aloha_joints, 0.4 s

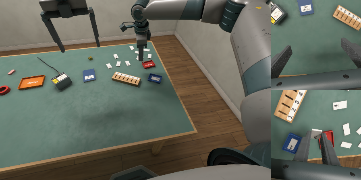R joints 100 33 -106 86 91 -79 -23, 711 -223 123, 12 -6 -99, 96 -24 13, 24. L joints 108 20 -91 84 -74 97 -115, 637 63 289, 0 0 -100, 0 -100 0, 128. Torso joints 658. Camera 130 -22 577, 60 -17 -78, -28 -96 0
[1.888, 0.344, -1.590, 1.472, -1.284, 1.687, -2.001, 1.00, 1.750, 0.577, -1.845, 1.509, 1.595, -1.379, -0.398, 0.19, 0.658]

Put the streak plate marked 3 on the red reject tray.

[1.889, 0.344, -1.590, 1.471, -1.283, 1.687, -2.001, 1.00, 1.742, 0.407, -1.985, 1.294, 1.526, -1.520, -0.583, 0.14, 0.658]
